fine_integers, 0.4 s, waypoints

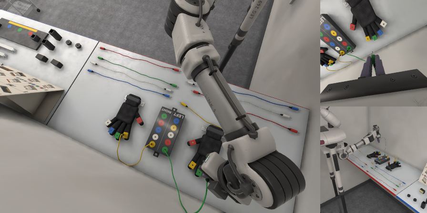R 884 250 1065, 22 -6 -97, 20 98 -2, 11. Base. Camera 873 119 1534, -21 -21 -95, -50 86 -7
88403,24953,106512,2859,29023,-578,1061,0,0,0

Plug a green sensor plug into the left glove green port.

88903,25986,96916,1174,24752,-671,0,-1,0,0
